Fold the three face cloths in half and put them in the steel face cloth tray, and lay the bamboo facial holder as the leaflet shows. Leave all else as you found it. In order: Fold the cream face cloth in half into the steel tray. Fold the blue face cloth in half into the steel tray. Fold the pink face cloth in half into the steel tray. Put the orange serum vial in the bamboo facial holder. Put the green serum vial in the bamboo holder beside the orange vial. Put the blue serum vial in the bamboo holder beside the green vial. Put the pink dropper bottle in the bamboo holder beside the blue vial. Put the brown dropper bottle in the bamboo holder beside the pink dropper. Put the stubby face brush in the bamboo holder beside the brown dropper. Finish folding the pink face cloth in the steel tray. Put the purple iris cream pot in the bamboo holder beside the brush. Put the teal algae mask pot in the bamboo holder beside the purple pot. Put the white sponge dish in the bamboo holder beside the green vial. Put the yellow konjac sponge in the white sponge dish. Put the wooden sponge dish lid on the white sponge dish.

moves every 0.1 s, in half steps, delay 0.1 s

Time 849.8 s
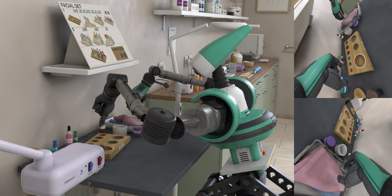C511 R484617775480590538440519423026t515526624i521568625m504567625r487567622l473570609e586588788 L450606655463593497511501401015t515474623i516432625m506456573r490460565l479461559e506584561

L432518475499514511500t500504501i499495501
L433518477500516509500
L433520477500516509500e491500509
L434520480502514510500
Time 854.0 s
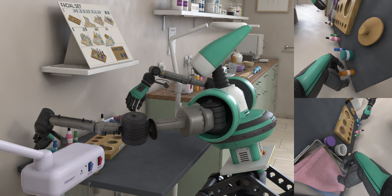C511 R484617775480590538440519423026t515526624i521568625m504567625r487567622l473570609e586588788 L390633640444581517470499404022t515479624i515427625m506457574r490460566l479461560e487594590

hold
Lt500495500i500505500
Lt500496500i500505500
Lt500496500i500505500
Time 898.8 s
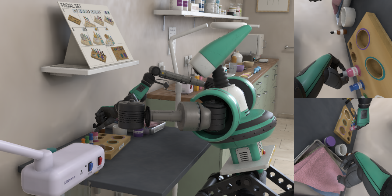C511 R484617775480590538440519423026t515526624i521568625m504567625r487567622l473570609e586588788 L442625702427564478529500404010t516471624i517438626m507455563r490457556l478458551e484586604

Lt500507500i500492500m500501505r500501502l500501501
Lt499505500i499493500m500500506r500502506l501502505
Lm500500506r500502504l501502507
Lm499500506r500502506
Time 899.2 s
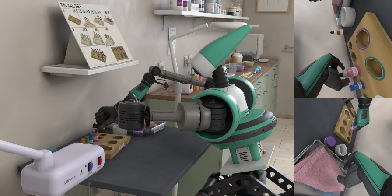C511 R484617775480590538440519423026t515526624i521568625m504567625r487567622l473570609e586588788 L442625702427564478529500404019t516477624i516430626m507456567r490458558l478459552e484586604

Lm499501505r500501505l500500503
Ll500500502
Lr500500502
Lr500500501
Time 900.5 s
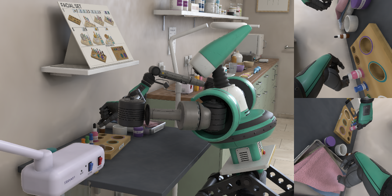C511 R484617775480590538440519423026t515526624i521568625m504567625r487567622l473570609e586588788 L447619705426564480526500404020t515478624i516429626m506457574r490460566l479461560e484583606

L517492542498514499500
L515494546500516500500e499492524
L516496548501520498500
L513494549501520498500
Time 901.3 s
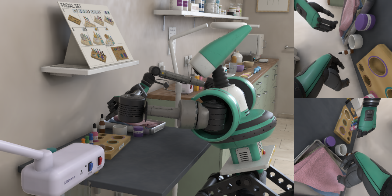C511 R484617775480590538440520423026t515526624i521568625m504567625r487567622l473570609e586588788 L454617725424565497503499400020t515478624i516429626m506457574r490460566l479461560e483582618

L499504555500512500500e504500540
L499506555502512501500e506500541
L497506555502512501500
L498506553501512498500
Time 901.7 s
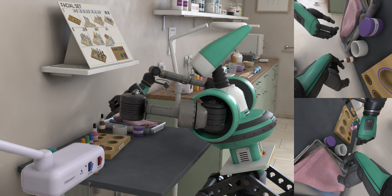C511 R484617775480590538440520423026t515526624i521568625m504567625r487567622l473570609e586588788 L454618737424565504494499400020t515478624i516429626m506457574r490460566l479461560e484583627

L497508550501512498500
L495506549502510501500
L493508544502508501500
L492510538500508500500
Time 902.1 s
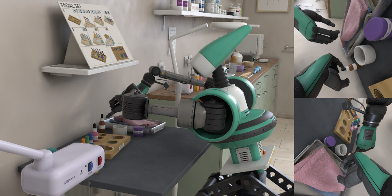C511 R484617775480590538440520423026t515526624i521568625m504567625r487567622l473570609e586588788 L453619748425566510486500401020t515478624i516429626m506457574r490460566l479461560e486584636

L486514529500506500500
L480516521500504500500
L478520513
L478520509502502501500
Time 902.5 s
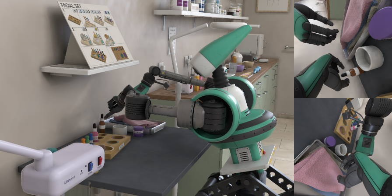C511 R484617775480590538440519423026t515526624i521568625m504567625r487567622l473570609e586588788 L450622755426566513482499402020t515478624i516429626m506457574r490460566l479461560e488586642

L477520506
L480518503
L487510503
hold
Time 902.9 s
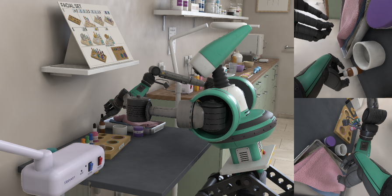C511 R484617775480590538440519423026t515526624i521568625m504567625r487567622l473570609e586588788 L445627757426565514481500402020t515478624i516429626m506457574r490460566l479461560e489589644

hold
Lt500499500i500502500
Lt500496500i500505500
Lt500496500
Lt500496500i500505500
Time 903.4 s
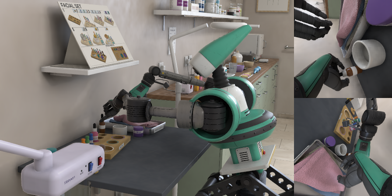C511 R484617775480590538440519423026t515526624i521568625m504567625r487567622l473570609e586588788 L444627757426565514481500402018t515477624i516431626m506457574r490460566l479461560e490589644

Lt500496500i500505500
Li500506500
Lt500497500i500506500
Lt499496500i500506500
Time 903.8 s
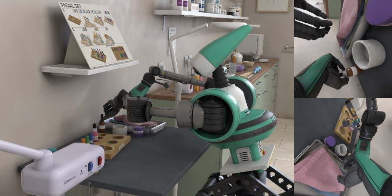C511 R484617775480590538440519423026t515526624i521568625m504567625r487567622l473570609e586588788 L444627757426565514481500402010t515472624i516437626m506457574r490460566l479461560e490589644

Lt500499500i500504499
Lt500492498i501509497m500500499r500500498l500500499
Lt502485495i503515494m500500497r500500497l500500497
Lt502482494i503516493r500500497
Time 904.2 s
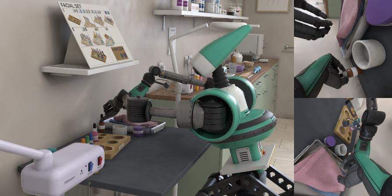C511 R484617775480590538440519423026t515526624i521568625m504567625r487567622l473570609e586588788 L444627757426565514481500402009t515472625i515440626m506457574r490460566l479461560e489589644

Lt502481495i503517494m500500497r500500497l501500497
Lm500500497r500500497
Lt502482495m500500497r500500497l501499498
Li502518493m500500497r500500497l500500498
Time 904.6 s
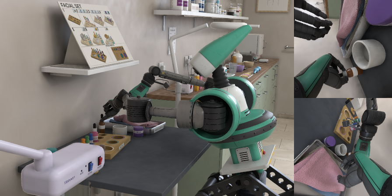C511 R484617775480590538440519423026t515526624i521568625m504567625r487567622l473570609e586588788 L444627757426565514481500402007t515470624i516440626m506456571r490460562l479461556e489589644

hold
Lm500500497r500499497l500500498
L501492498
L502484496m500500497l500499498e499484497
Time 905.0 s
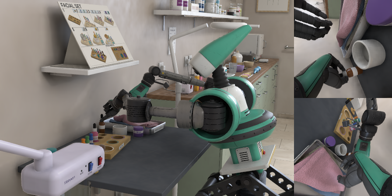C511 R484617775480590538440519423026t515526624i521568625m504567625r487567622l473570609e586588788 L444627757426565514481500402007t515470624i516440626m506456567r490460559l479461553e489589644

L500476496
L501472494m500499498r499499499l500499499
L503474490
L502472487500498500500
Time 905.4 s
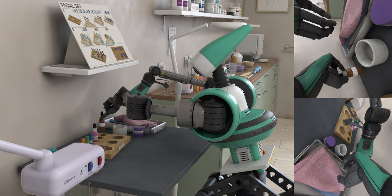C511 R484617775480590538440519423026t515526624i521568625m504567625r487567622l473570609e586588788 L444623756426565514481500402007t515470624i516440626m506456564r490459557l478459552e489586643

L500474482500494500500r500498499l500499499
L500478478500490500500
L501484471500488500500
L501488467500486500500
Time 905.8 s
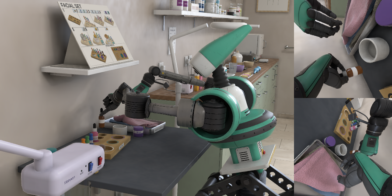C511 R484617775480590538440519423026t515526624i521568625m504567625r487567622l473570609e586588788 L444618753425565511485500401007t515470624i516440626m506455563r490457556l478458551e488584640

L501490462500484500500
L502490461500484500500
L503490459500484500500
L503490459498484499500
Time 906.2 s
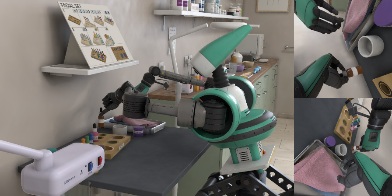C511 R484617775480590538440519423026t515526624i521568625m504567625r487567622l473570609e586588788 L444616745424565504495500400007t515470624i516440626m506455563r490457556l478458550e486583635

L503492459498482499500e495486479
L501494458500482500500
L501496458500484500500
L500498460500484500500
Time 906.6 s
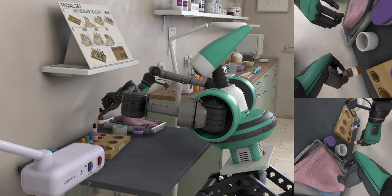C511 R484617775480590538440520423026t515526624i521568625m504567625r487567622l473570609e586588788 L445615735425566494508500400007t515470624i516440626m506455563r490457556l478458550e485581630

L502502461500484500500
L502504461498484499500
L501504462497484501500
L500504464499486502500
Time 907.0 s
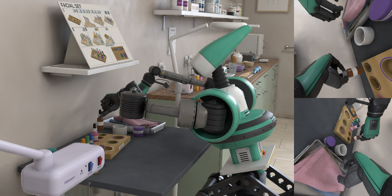C511 R484617775480590538440519423026t515526624i521568625m504567625r487567622l473570609e586588788 L445615726426566485519500402007t515470624i516440626m506455563r490457556l478458550e484581625

L501504467500488500500
L500506469500488500500
L500508473500490500500e499496488
L500512478498494499500
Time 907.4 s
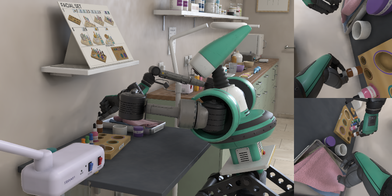C511 R484617775480590538440519423026t515526624i521568625m504567625r487567622l473570609e586588788 L445616719427565479528500404007t515470624i516440626m506455563r490457556l478458550e484581622

L499512484498496499500
L500514487
L500508491500498500500
L500502496
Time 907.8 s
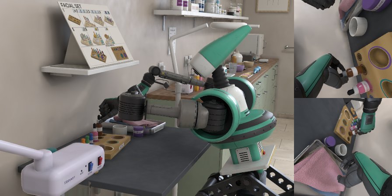C511 R484617775480590538440519423026t515526624i521568625m504567625r487567622l473570609e586588788 L445619715428565476532499405007t515470624i516440626m506455563r490457556l478458550e483581619

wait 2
L500500500
L502502501
L502504501498500499500
L502504501
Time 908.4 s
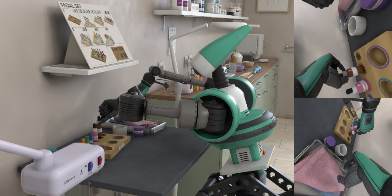C511 R484617775480590538440519423026t515526624i521568625m504567625r487567622l473570609e586588788 L445620715429565475532499405007t515470624i516440626m506455563r490457556l478458550e483582619

L502504501
L501506498
L501508498
L500508500
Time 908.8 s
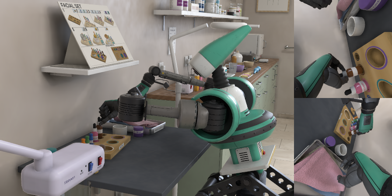C511 R484617775480590538440519423026t515526624i521568625m504567625r487567622l473570609e586588788 L445621715429566475532498405007t515470624i516440626m506455563r490457556l478458550e483582619

L500508500
L500508500
L501508498
L502506501
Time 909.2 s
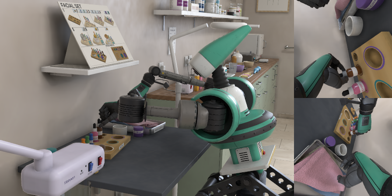C511 R484617775480590538440519423026t515526624i521568625m504567625r487567622l473570609e586588788 L445623715429566475532498405007t515470624i516440626m506455563r490457556l478458550e483583619

L500508500
L500508500
L501508498
L502508501
